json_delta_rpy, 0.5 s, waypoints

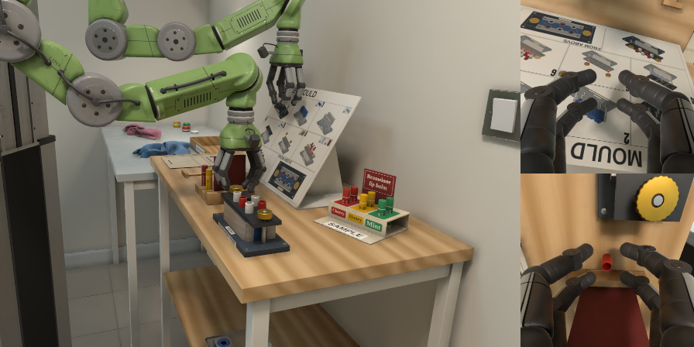R 446 38 54, 0 0 -100, -84 -55 0, 28, tips 18 -22 147, 18 22 147, -18 22 147, -18 -22 147. L 524 284 234, 0 0 -100, -65 76 0, 23, tips 18 19 147, 18 -20 146, -18 -19 146, -18 19 146. Base. Camera 601 -901 346, -11 96 -26, 99 12 4

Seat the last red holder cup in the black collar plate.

{"right": {"position": {"x": 0.9, "y": -1.5, "z": -0.5}, "rotation": {"roll": 0.0, "pitch": 0.0, "yaw": -0.1}, "grip": 0.23, "thumb": {"thumb_x": 0.0, "thumb_y": -0.1, "thumb_z": 0.1}, "index": {"index_x": 0.0, "index_y": 0.8, "index_z": -0.2}, "middle": {"middle_x": 0.0, "middle_y": 0.3, "middle_z": 0.1}, "ring": {"ring_x": 0.0, "ring_y": 0.1, "ring_z": 0.2}}, "left": {"position": {"x": 0.3, "y": -2.5, "z": 0.1}, "thumb": {"thumb_x": 0.0, "thumb_y": -0.6, "thumb_z": 0.0}, "index": {"index_x": 0.0, "index_y": -0.2, "index_z": 0.0}, "middle": {"middle_x": 0.0, "middle_y": 0.3, "middle_z": 0.2}, "ring": {"ring_x": 0.0, "ring_y": -0.4, "ring_z": 0.1}}, "base": {"forward": -0.1, "left": -0.1, "turn_left": 0.0}}
